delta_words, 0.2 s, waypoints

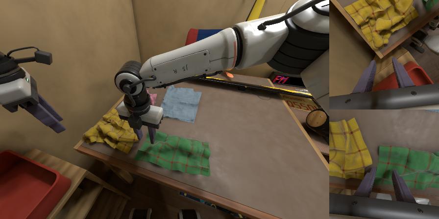R -71 384 225, 0 100 0, 95 0 -31, 44. L -353 289 224, 0 100 0, 67 0 -74, 44. Base. Head 0 45. Camera 1231, 0 71 71, 100 0 0

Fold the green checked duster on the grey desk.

R left 1 down 12 cw 1 tipright 1 L right 0 tipaway 0 B500500500 E501500
